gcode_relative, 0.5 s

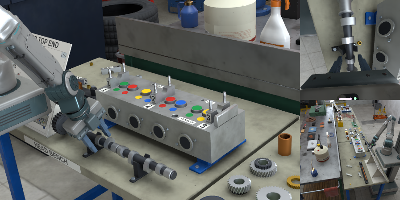R 206 -291 47, 41 0 -91, 91 1 41, 50. Base. Camera -470 -1262 712, 61 67 -43, 71 -70 -9

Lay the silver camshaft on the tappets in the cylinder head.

G91 G1 X0.0 Y0.0 Z0.0 A0.0 B0.0 C0.0 S9.6
